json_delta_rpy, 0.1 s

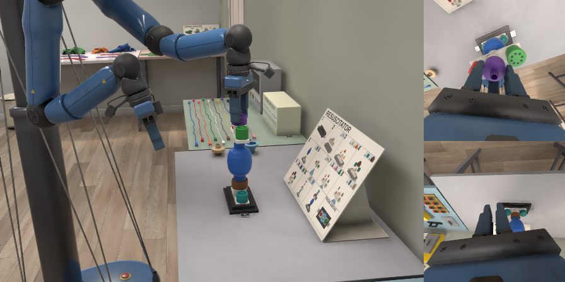R 356 -289 232, 33 -9 -94, -23 96 -17, 12. L 578 -178 278, 0 0 -100, -41 -91 0, 43. Base. Camera 570 -1389 623, -6 94 -33, 100 5 -3

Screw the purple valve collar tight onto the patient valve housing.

{"left": {"rotation": {"roll": 0.0, "pitch": 0.0, "yaw": -0.2}, "grip": 0.60}}
